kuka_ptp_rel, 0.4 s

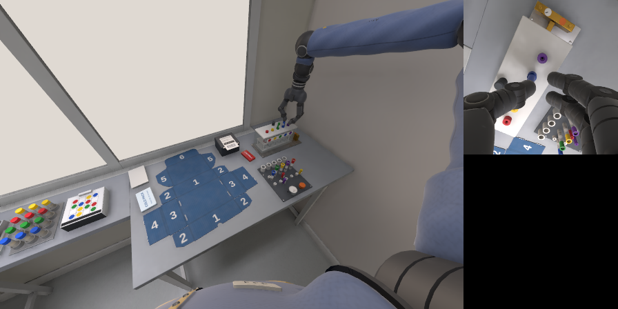R joints 120 44 -130 87 -73 22 -95, 846 -442 194, 1 0 -100, -72 -69 -1, 14, tips 0 -18 176, 15 18 178, -15 19 178. Torso joints 751. Base. Camera 138 -19 669, 70 -10 -71, -14 -99 0

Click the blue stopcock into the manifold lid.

PTP_REL {A1 -1.06, A2 0.14, A3 0.15, A4 -0.28, A5 0.84, A6 -0.54, A7 0.39}
GRIP(17.3)
SET_thumb({thumb_x 0.0, thumb_y -2.1, thumb_z 0.3})
SET_base({forward 0.0, left 0.0, turn_left -0.04})
